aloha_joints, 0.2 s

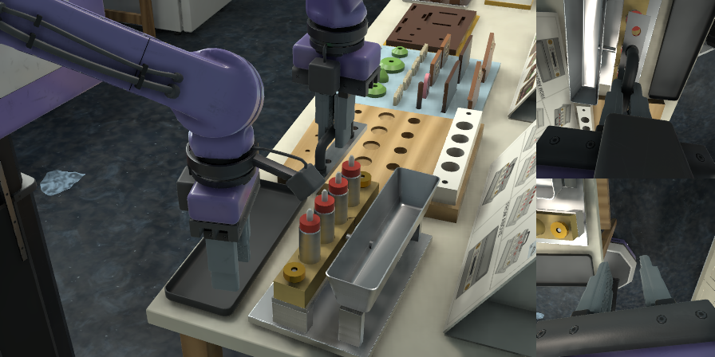R joints 132 10 39 91 121 69 6, 521 -77 196, 0 1 -100, 36 -93 -1, 37. L joints 143 18 30 98 124 71 113, 514 158 237, 0 0 -100, -99 -11 0, 12. Torso joints 816. Base. Camera 901 -550 724, -47 68 -57, 83 55 -3
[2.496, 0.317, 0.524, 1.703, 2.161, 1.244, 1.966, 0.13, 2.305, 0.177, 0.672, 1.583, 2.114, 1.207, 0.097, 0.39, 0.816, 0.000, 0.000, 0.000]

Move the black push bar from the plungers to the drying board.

[2.569, 0.408, 0.437, 1.736, 2.140, 1.273, 1.877, 0.00, 2.303, 0.174, 0.672, 1.580, 2.114, 1.206, 0.099, 0.39, 0.817, 0.000, 0.000, 0.000]
